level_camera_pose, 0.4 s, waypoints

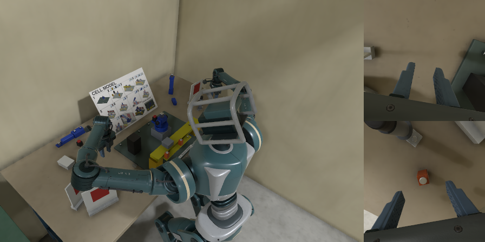R 317 954 1381, 1 100 0, -24 0 97, 68. L -307 913 771, -6 100 3, 51 1 86, 32. Base. Camera 1029, 6 65 75, 100 -9 0
R579738595501600500476500597068 L423728443494600503551501586032 B500500500

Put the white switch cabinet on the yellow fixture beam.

R579739595 L386736442479597511547500588032
